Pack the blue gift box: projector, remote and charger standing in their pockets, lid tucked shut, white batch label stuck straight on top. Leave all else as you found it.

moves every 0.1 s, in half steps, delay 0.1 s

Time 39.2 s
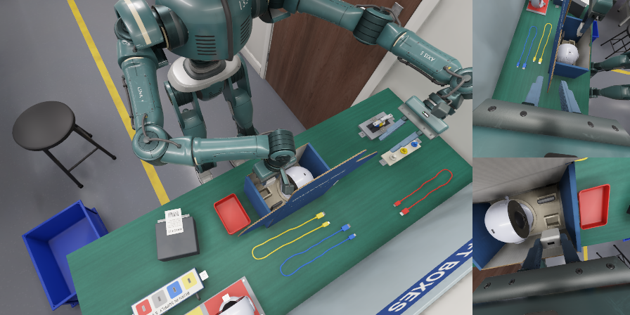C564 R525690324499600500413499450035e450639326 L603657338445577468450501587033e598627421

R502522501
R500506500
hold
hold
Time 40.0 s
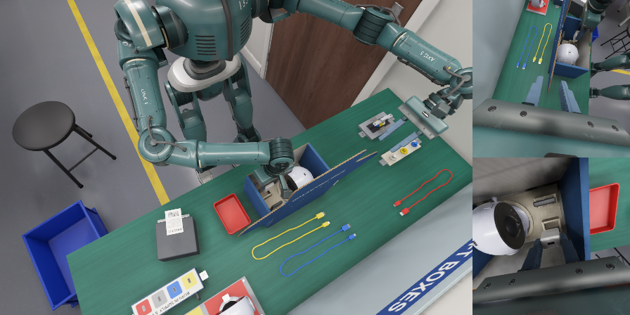C564 R525700323496600497413495450035e451643327 L603657338445577468450501587033e598627421

R501534498496500505500
R498532499
R498530499
R498530499
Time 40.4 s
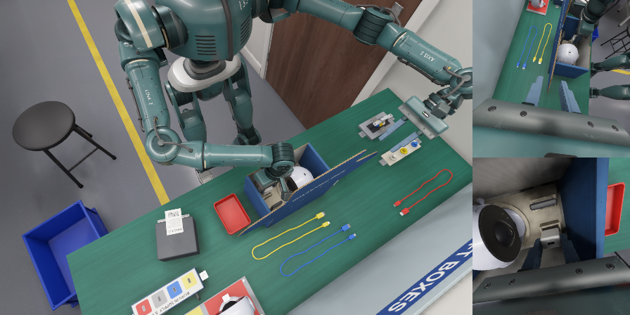C564 R525707323493600495413491451035e454645329 L603657338445577468450501587033e598627421

R498526499
R498520499
R500512500
hold
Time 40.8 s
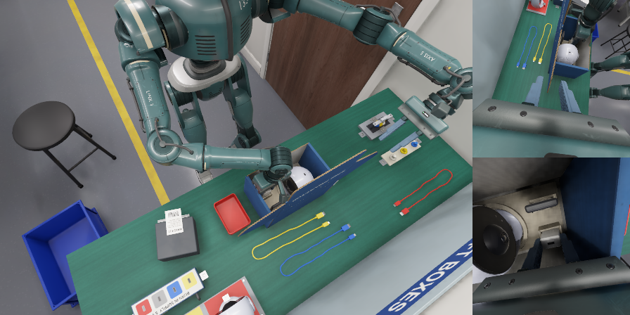C564 R524712323493600495413491451035e454647329 L603657338445577468450501587033e598627421

hold
R500500500500500500500
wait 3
R500502500500500500512
hold
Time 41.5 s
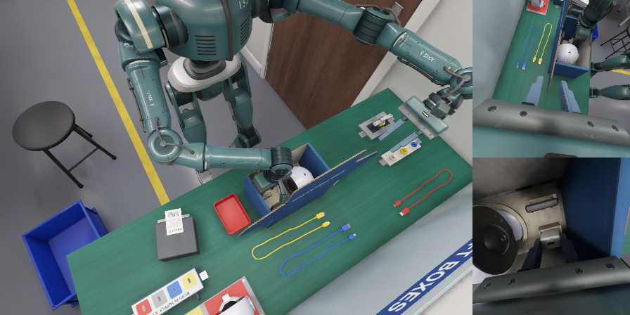C564 R524712323492600495414491451035e454647330 L603657338445577468450501587033e598627421

hold
hold
R500500500
R500492500501500498500
R500478500
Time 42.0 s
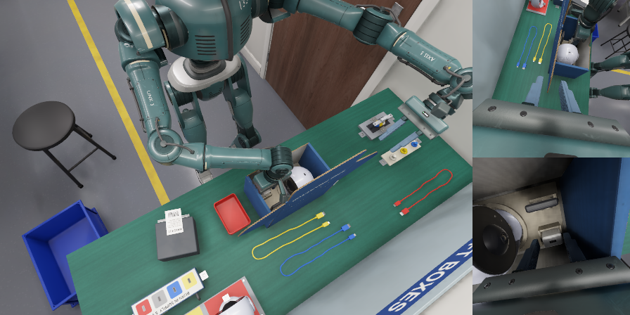C564 R524712323492600495414490450047e454647329 L603657338445577468450501587033e598627421

R498450499
R500420500500500500485
R496400498500498500500
R493392495499494497500
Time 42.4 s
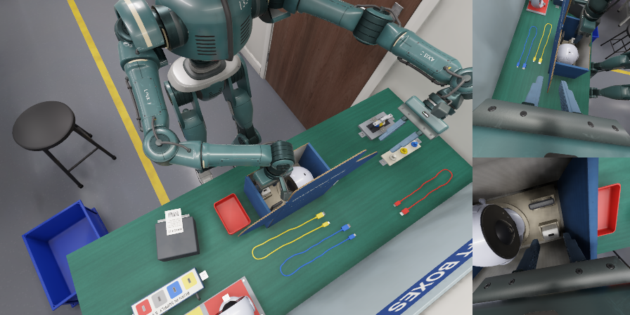C564 R524702323493600495414491451047e453643328 L603657338445577468450501587033e598627421

R477404484492478492500
R459420469486458487500
R447434456486446483500
R448440448485440479500
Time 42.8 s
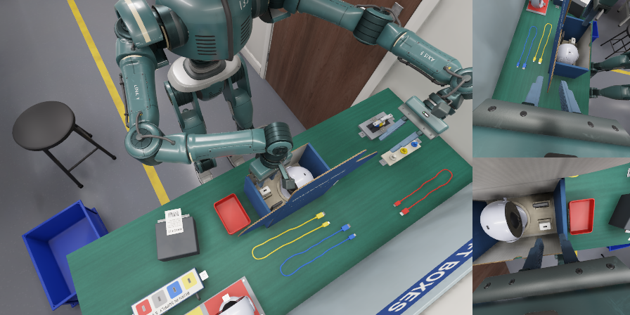C564 R519682319499599489422493438032e445634324 L603657338445577468450501587033e598627421

R453444443488440477500
R456442440489440476500
R459446437491440475500
R465452435494440473500
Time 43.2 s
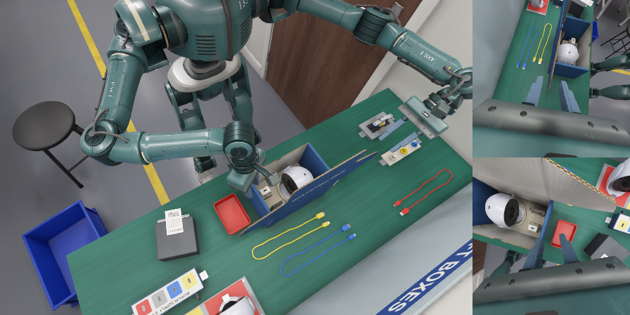C564 R508667306525596485460496408032e419629323 L603657338445577468450501587033e598627421

R473460436498440475500
R479466437499440476500
R487474438502440475500
R493482440505440474500
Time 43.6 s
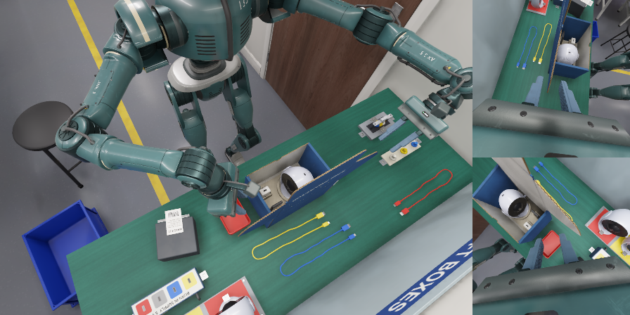C564 R502660294544590497497498400032e412630325 L603657338445577468450501587033e598627421

R499492447506442475500
R502498455508444477500
R503502467507456483500
R503502477504472491500
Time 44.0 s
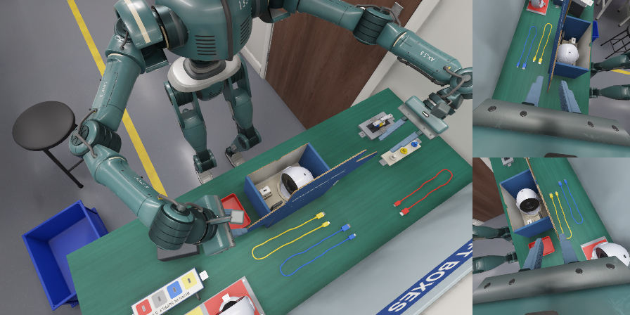C564 R501657283556580523538500408032e421631323 L603657338445577468450501587033e598627421

R501500487500488496500
R498500495499496497500
hold
R500502500
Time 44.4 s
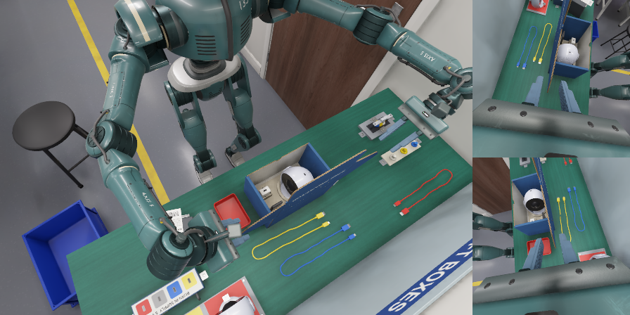C564 R502658280556576532550500414032e428630322 L603657338445577468450501587033e598627421

hold
hold
R507510505500500500496 L494512498502500501496
R516524509 L487526495502498501500
